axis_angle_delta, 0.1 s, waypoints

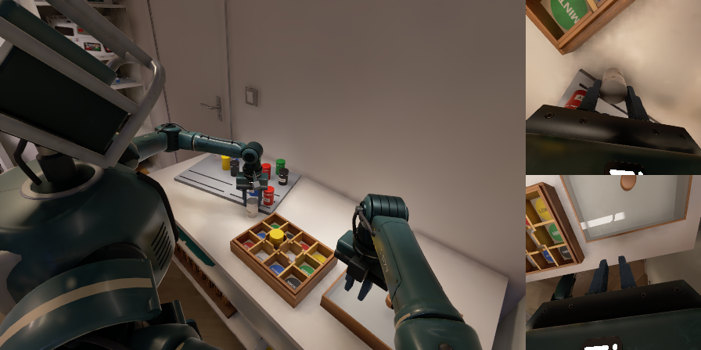R 469 -223 1012, 0 0 -100, 26 -97 0, 20. L 472 267 900, -1 0 -100, -85 52 0, 43. Base. Camera 127 -414 1500, 42 74 -53, 88 -48 2

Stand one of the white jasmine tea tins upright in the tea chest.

right position: 0.0 0.0 0.0; rotation: -0.26 -0.38 -0.89 0.5
left position: 0.0 0.0 0.0; rotation: -0.97 0.10 -0.22 0.3; gripper: 3.3
base: -0.1 0.0 0.0
